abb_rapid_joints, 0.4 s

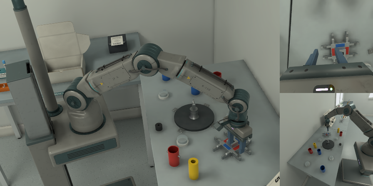R joints 36 53 -1 67 1 60 -49, 583 -385 922, 1 0 -100, -21 98 0, 52. Torso joints 535. Base. Camera 30 -1281 1976, 17 78 -60, 95 -30 -11
MoveAbsJ [36.2,52.7,-0.6,66.8,1.0,60.4,-49.3], vmax, fine, tool0;
g_MoveTo 51.6;
Set_torso [535.0];
Set_base [0.0,0.0,0.0];

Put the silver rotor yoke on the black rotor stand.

MoveAbsJ [31.1,50.4,-0.2,72.5,0.6,57.1,-45.4], vmax, fine, tool0;
Set_base [-0.2,0.0,0.0];
